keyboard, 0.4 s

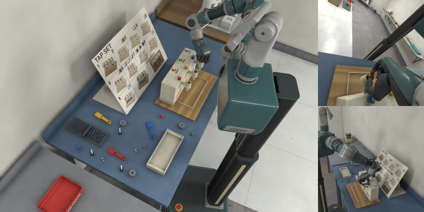R 308 1067 1112, 1 100 0, 55 -1 -84, 5, tips 19 32 106, 18 60 108, 7 44 65, -10 42 58, -22 41 52. Base. Camera 2042, 5 80 59, 100 -7 0

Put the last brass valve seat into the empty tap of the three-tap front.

> d1 f6 x5 thumb -1 0 1 index 0 -1 -1
